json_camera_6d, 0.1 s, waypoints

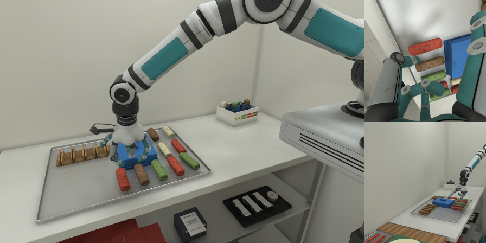R -176 125 743, -7 85 53, 71 -33 62, 106, tips 0 -33 147, 111 -36 130, 69 95 129, -19 27 147, 20 6 93. Base. Camera 1375, 0 -92 -39
{"arm": {"position": [-0.176, 0.125, 0.743], "rotation": [-0.703, -0.413, 0.579, 0.708, -0.331, 0.624], "gripper": 0.106, "thumb": [0.000, -0.033, 0.147], "index": [0.111, -0.036, 0.130], "middle": [0.069, 0.095, 0.129], "ring": [-0.019, 0.027, 0.147], "little": [0.020, 0.006, 0.093]}, "base": [0.000, 0.000, 0.000]}

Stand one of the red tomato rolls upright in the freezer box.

{"arm": {"position": [-0.198, 0.174, 0.736], "rotation": [-0.666, -0.433, 0.607, 0.743, -0.311, 0.593], "gripper": 0.107, "thumb": [0.000, -0.033, 0.147], "index": [0.111, -0.037, 0.129], "middle": [0.068, 0.094, 0.130], "ring": [-0.019, 0.027, 0.147], "little": [0.020, 0.006, 0.093]}, "base": [0.000, 0.001, 0.000]}
